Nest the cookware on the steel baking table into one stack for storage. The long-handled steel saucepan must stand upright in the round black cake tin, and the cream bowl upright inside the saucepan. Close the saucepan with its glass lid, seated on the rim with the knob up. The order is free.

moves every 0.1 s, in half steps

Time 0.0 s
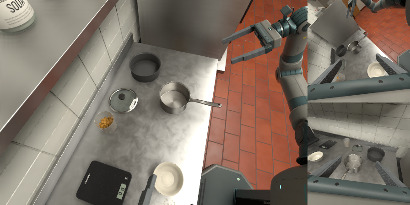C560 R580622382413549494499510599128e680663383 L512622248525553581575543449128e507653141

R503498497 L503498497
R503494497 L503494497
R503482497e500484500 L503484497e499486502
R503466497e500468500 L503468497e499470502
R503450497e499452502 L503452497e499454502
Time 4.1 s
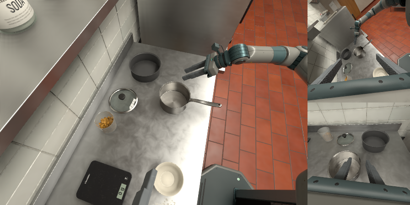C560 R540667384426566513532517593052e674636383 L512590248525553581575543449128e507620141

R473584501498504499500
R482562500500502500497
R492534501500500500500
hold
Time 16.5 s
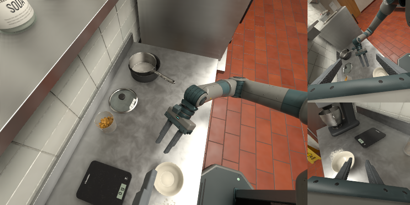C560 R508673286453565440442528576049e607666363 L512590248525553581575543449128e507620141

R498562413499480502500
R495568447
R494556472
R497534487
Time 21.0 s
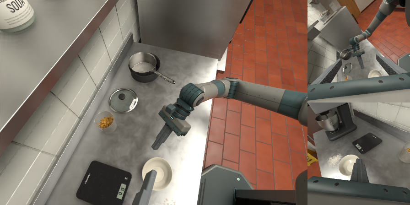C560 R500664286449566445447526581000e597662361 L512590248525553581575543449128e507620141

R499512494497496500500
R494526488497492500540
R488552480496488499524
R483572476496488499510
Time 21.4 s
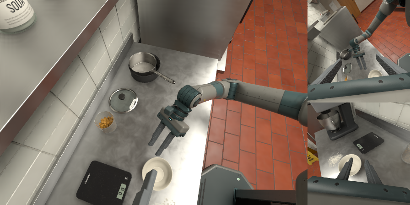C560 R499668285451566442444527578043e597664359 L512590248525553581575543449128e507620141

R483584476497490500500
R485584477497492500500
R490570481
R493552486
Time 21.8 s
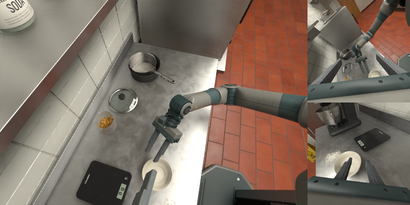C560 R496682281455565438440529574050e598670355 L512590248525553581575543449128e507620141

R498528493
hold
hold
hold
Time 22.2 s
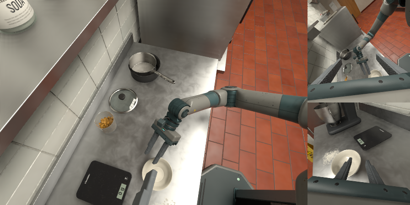C560 R495686280455565438440529574050e599671353 L512590248525553581575543449128e507620141

R496514489500500500497
R490530481500500500494
R483546470
R480550471
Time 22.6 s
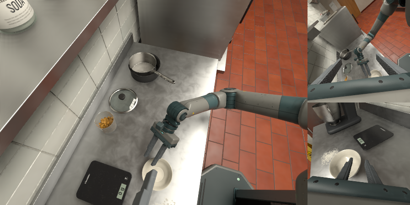C560 R493690278455565438439529574044e598673351 L512590248525553581575543449128e507620141

R483542473
R490532481502502501500
R495516491
hold
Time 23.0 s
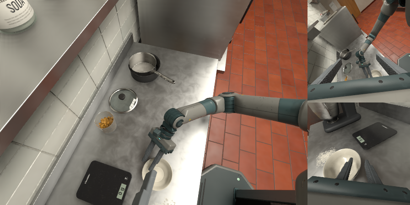C560 R491697274455565439440528575044e597676347 L512590248525553581575543449128e507620141

hold
R503498500500500500460
R503498500500500500460
R503498500500500500460
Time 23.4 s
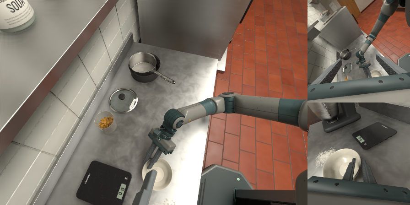C560 R490697274454565439440528575010e597676347 L512590248525553581575543449128e507620141

hold
hold
hold
R502478501
R502458501
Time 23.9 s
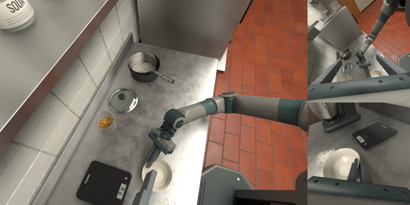C560 R491697274454565439440528575009e597676347 L512590248525553581575543449128e507620141

R501420498
R502394501
R502374510
R501370524500504500500e461452522
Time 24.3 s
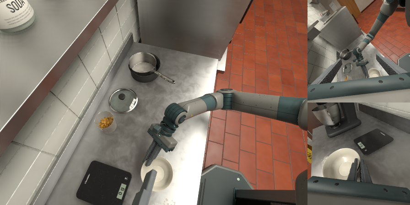C560 R490684274454565440440527575009e592670350 L512590248525553581575543449128e507620141

R500386554502512501500
R496408587502522501500
R495442617504528501500
R492466633504532501500
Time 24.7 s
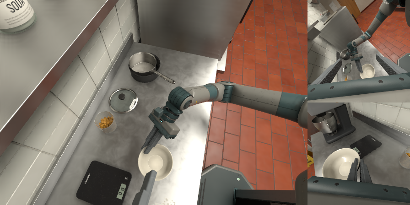C560 R489665287448566446448526581009e591662357 L512590247525552581575543449128e507620141

R493484641506534502500
R495490643506534502500
R495492643507536501500
R495492643507534501500
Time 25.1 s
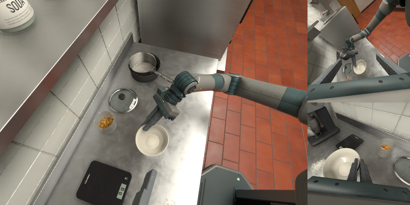C560 R488663311438567460465522591009e600659365 L512590248525553581575543449128e507620141

R495492643506536499500
R496492644506534499500
R496492644507536498500
R496492644507534498500
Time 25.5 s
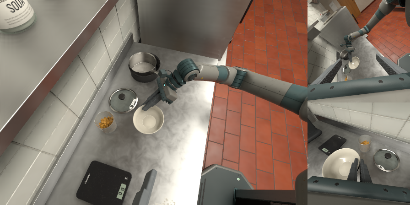C560 R487663336431569476485518597009e607655372 L512590248525553581575543449128e507620141

R496490644507536498500
R497490642507534498500
R499490644507536498500e510484513
R499490644507534498500
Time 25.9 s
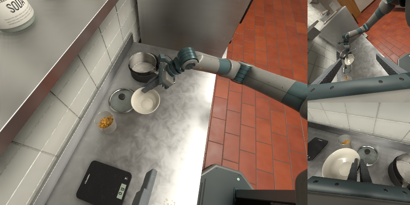C560 R486662361429571494505514599009e610650376 L512590248525553581575543449128e507620141

R499492644507536498500
R500490642507536498500
R500490642507536498500
R501490641507534498500
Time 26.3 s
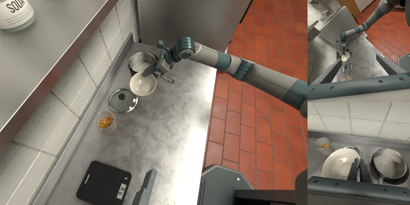C560 R486661386431572511526509596009e610647378 L512590248525553581575543449128e507620141

R501490635505532497500
R501490622505530497500
R501490597504526498500
R501492571503520500500
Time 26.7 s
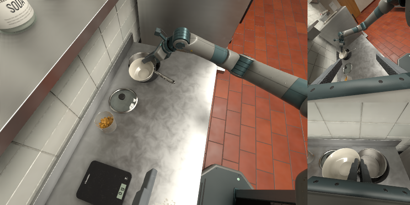C560 R486660408436573526543506590009e607643379 L512590248525553581575543449128e507620141

R502494538
R503494515500504500500
hold
hold
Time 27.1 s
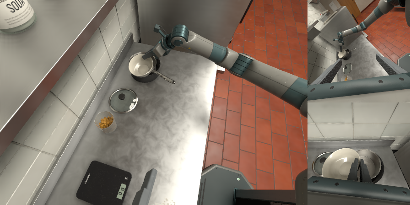C560 R486660414438573529547505588009e606641379 L512590248525553581575543449128e507620141

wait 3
R502494494
R501494493
hold
hold
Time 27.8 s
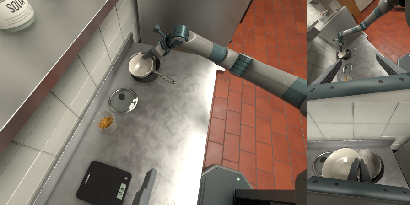C560 R486660413438573529547505588009e606641379 L512590248525553581575543449128e507620141

hold
R503494515500506500500
R505494538500510500500
R504492571501518498500
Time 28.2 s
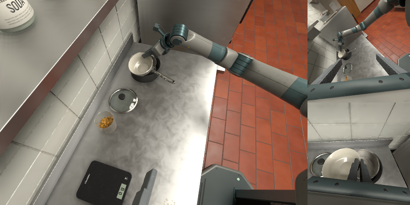C560 R486660417439573532550504586009e605641379 L512590248525553581575543449128e507620141

R505494595501524498500
R505504608503528497500
R506522603503526497500
R505546576504520498500
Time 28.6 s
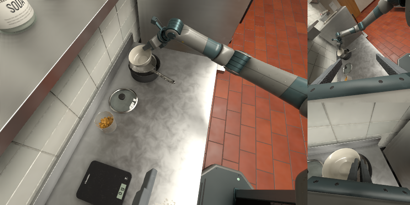C560 R486662435447574541563502578009e600637378 L512590248525553581575543449128e507620141

R506566546503512500500
R505580519
R503584505
R504578498
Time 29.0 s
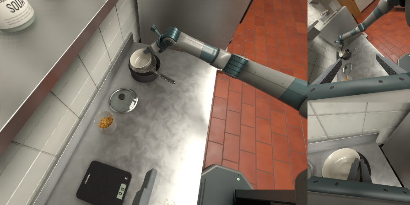C560 R487676440448574544565501576009e599640376 L512590248525553581575543449128e507620141

R504570495
R504554495
R501540496
R501528496e485518483
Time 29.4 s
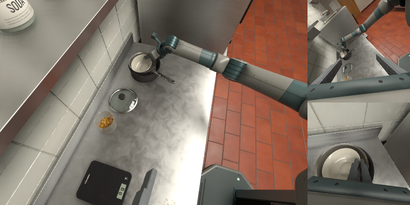C560 R487686439448574544565501576009e599644374 L512590248525553581575543449128e507620141

R503522497e483514486
R504514495500502500500e489508488
Re491500495
hold
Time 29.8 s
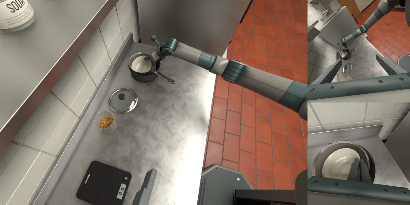C560 R487689439449574544566501575009e599646373 L512590248525553581575543449128e507620141

hold
hold
R501498498500498500510
R503498497500500500508
hold
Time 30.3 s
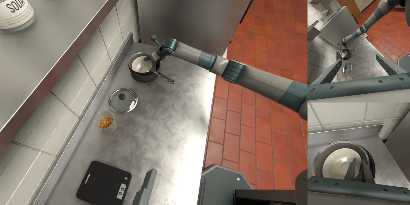C560 R487689439448574544566501575019e599646373 L512590248525553581575543449128e507620141

hold
hold
hold
hold
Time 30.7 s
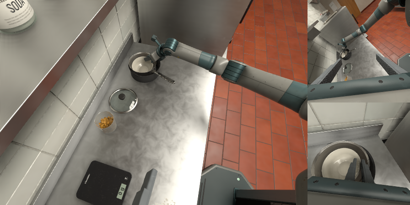C560 R487689439449574544566501575017e599646373 L512590248525553581575543449128e507620141

hold
hold
hold
hold
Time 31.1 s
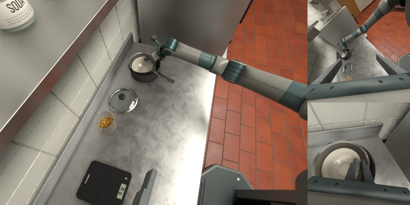C560 R487689439449574544566501575017e599646373 L512590248525553581575543449128e507620141

hold
hold
hold
R500480497
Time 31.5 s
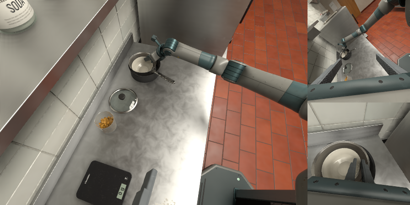C560 R487689439449574544566501575017e599646373 L512590248525553581575543449128e507620141

R500464497
R500444497
R504432495
R513412490
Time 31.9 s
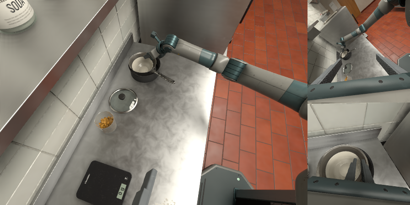C560 R486682439449574544566501575017e599644374 L512590248525553581575543449128e507620141

R519398480500498500506
R518404450502494501500
R506422420503486503513
R483460391505478504500
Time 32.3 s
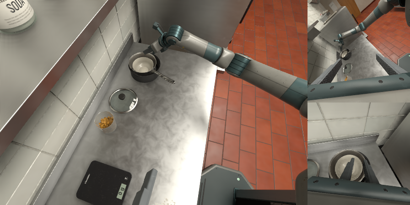C560 R489667432447573543564501577034e603641378 L513590248525553581575543449128e507620141

R462490376505472507511
R447512366505468507500e489540476
R441518364505466507511
R441516364504466508500
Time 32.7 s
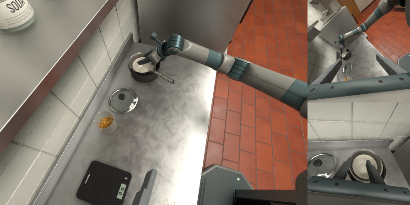C560 R481666411437569536549500587056e603646375 L512590248525553581575543449128e507620141

R442518362504466508511
R444516364502466510500
R444518364502466510511
R442522365502466510500
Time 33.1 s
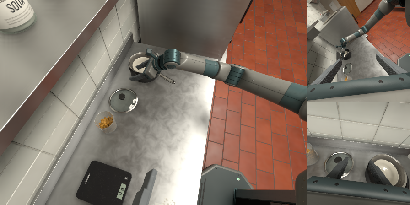C560 R470670388428565524531500595077e600652370 L512590248525553581575543449128e507620141

R443530371502468510504
R445550396502474507500
R453568428501482506500
R465572461
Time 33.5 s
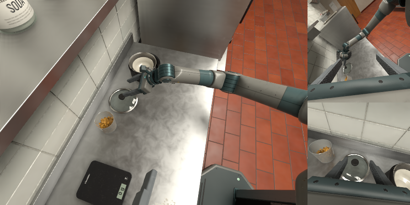C560 R461676371423562513517500599081e595657364 L512590248525553581575543449128e507620141

R480560484
R491534498
R497514500
hold
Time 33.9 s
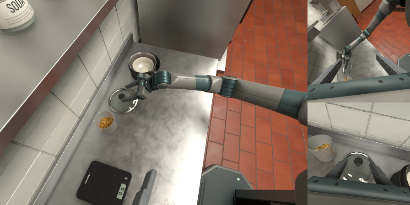C560 R457686368422561511514500599081e594660361 L512590248525553581575543449128e507620141

hold
hold
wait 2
R504498501
R503498503
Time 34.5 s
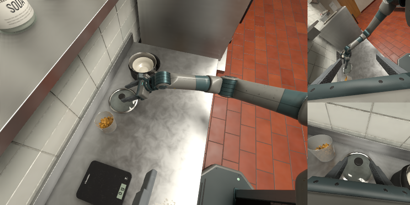C560 R457686368422561511514500599081e594660361 L512590248525553581575543449128e507620141

hold
hold
R503496500
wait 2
R490512500500500500497
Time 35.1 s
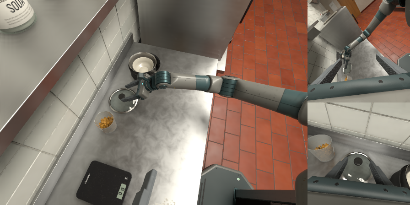C560 R457686368422561511514500599081e594660361 L512590248525553581575543449128e507620141

R479526501500500500494
R466542501
R462546502502500501500
R467542502
